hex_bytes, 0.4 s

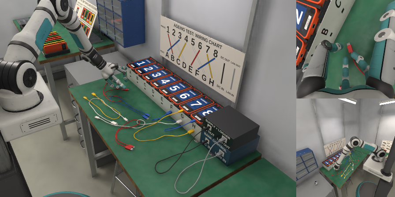R -159 811 1350, 67 75 2, -74 67 -3, 32, tips 0 -24 147, 112 -36 130, 14 19 147, -14 19 147, -113 -37 129. Base. Camera 861, -1 57 82, 100 1 0

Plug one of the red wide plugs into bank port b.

8188838EA81A7C97D4CD080080D800800800800800800800800800800800800800800800800
